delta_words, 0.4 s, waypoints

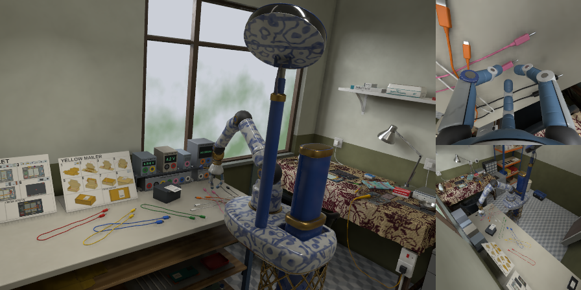R 44 769 1880, -3 100 5, 49 -3 87, 24, tips 0 -20 147, 17 10 147, -17 10 147. Base. Camera 818, 2 26 97, 100 -9 0

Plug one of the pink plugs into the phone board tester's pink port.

R left 1 down 26 away 2 open 1t500500500i500500500m500500500 B500500500
